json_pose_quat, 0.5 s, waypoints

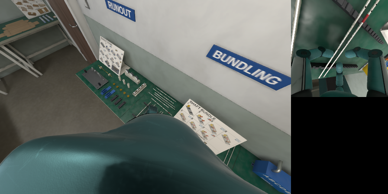R 328 8 810, -19 -37 -91, -40 -82 41, 34, tips 0 -26 136, 21 12 136, -22 13 137. Base. Camera 92 17 1714, 46 13 -88, 27 -96 0
{"arm": {"position": [0.328, 0.008, 0.810], "rotation": [0.206, 0.952, -0.221, -0.049], "gripper": 0.034, "thumb": [0.000, -0.026, 0.136], "index": [0.021, 0.012, 0.136], "middle": [-0.022, 0.013, 0.137]}, "base": [0.000, 0.000, 0.000]}

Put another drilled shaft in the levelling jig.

{"arm": {"position": [0.328, 0.010, 0.800], "rotation": [0.202, 0.952, -0.226, -0.046], "gripper": 0.024, "thumb": [0.000, -0.020, 0.136], "index": [0.017, 0.010, 0.136], "middle": [-0.016, 0.009, 0.137]}}
